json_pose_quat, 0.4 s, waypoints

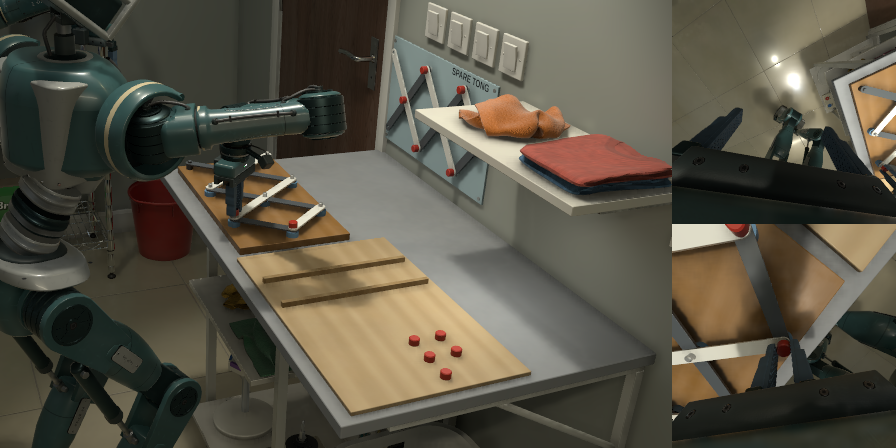R 336 -150 59, 0 0 -100, -94 -35 0, 19. L 331 358 253, 0 0 -100, 42 -91 0, 110. Base. Camera -916 -1443 862, 71 57 -42, 65 -76 7
{"right": {"position": [0.336, -0.150, 0.059], "rotation": [0.000, 0.820, -0.572, -0.001], "gripper": 0.019}, "left": {"position": [0.331, 0.358, 0.253], "rotation": [0.000, -0.976, -0.217, -0.001], "gripper": 0.110}, "base": [0.000, 0.000, 0.000]}

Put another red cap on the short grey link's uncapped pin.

{"right": {"position": [0.336, -0.150, 0.056], "rotation": [-0.001, 0.820, -0.572, 0.000], "gripper": 0.029}}
